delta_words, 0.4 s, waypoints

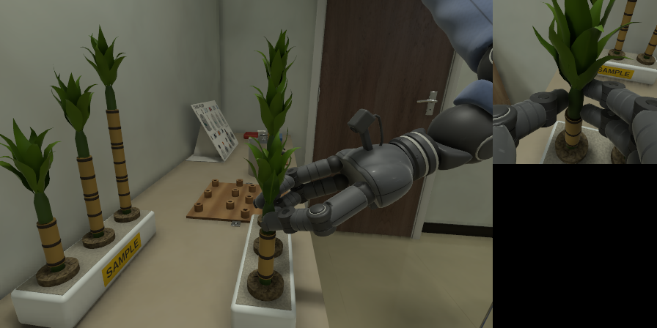R 40 162 304, -91 40 -6, -7 1 100, 10, tips 0 -17 176, 15 15 178, -15 17 178. Base. Camera 344, 0 29 96, 100 -1 0

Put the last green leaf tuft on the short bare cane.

R left 1 down 1 tipaway 0 open 5t500497500i500503500m500503500 B500500500
